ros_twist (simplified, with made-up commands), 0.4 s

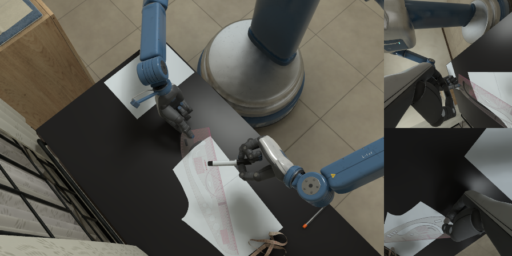R 640 217 72, -3 93 -36, 1 -36 -93, 0, tips 21 57 175, 23 78 177, 9 64 89, -14 61 79, -31 59 72. L 612 421 200, 64 -55 -54, 70 71 11, 5, tips 25 -47 154, 25 -83 157, 9 -64 89, -14 -61 79, -32 -59 71. Camera 894 559 1394, -20 -25 -95, -74 67 -2

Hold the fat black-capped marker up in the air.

right_twist: {linear: {x: -0.002, y: 0.012, z: -0.004}, angular: {x: -0.25, y: 0.00, z: 0.04}}
right_gripper: {position: 0.017}
right_thumb: {thumb_x: 0.000, thumb_y: -0.043, thumb_z: 0.003}
right_index: {index_x: -0.006, index_y: 0.054, index_z: -0.001}
right_middle: {middle_x: 0.000, middle_y: -0.007, middle_z: 0.025}
right_ring: {ring_x: 0.001, ring_y: -0.010, ring_z: 0.027}
right_little: {little_x: 0.001, little_y: -0.010, little_z: 0.019}
left_twist: {linear: {x: 0.000, y: 0.000, z: 0.000}, angular: {x: 0.00, y: 0.00, z: 0.00}}
left_gripper: {position: 0.000}
left_thumb: {thumb_x: 0.000, thumb_y: 0.000, thumb_z: 0.000}
left_index: {index_x: 0.000, index_y: 0.000, index_z: 0.000}
left_middle: {middle_x: 0.000, middle_y: 0.000, middle_z: 0.000}
left_ring: {ring_x: 0.000, ring_y: 0.000, ring_z: 0.000}
left_little: {little_x: 0.000, little_y: 0.000, little_z: 0.000}
